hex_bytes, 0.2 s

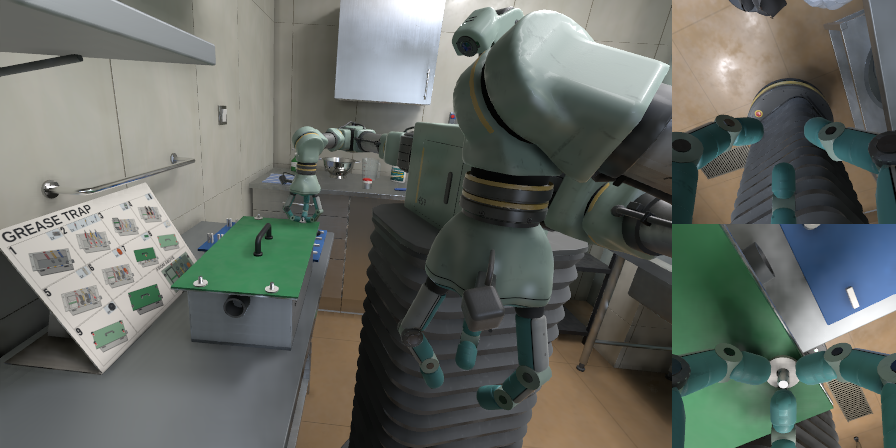R -79 333 1000, -2 100 0, 89 2 46, 20, tips 0 -19 133, 16 8 132, -15 8 132. L 129 216 246, 0 100 0, -100 0 -6, 34, tips 0 25 147, 21 -13 146, -22 -13 147. Base. Camera 492, 2 32 95, 100 -7 0

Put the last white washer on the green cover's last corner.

82F820756800800800CBF8007CD8018318228017CF820801800800800800800800C26800800800800800800800800800800800800
